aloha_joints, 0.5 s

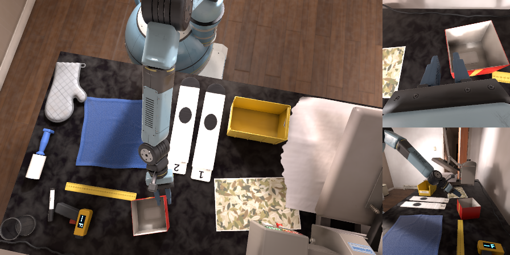R joints 98 46 6 90 107 15 55, 160 -893 136, 24 -75 -62, -95 -31 0, 29. Camera 253 -818 1106, -4 22 -97, 98 19 0
[1.712, 0.810, 0.101, 1.563, 1.869, 0.264, 0.953, 0.31]

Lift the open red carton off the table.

[1.687, 0.956, 0.101, 1.406, 1.852, 0.240, 0.977, 0.20]
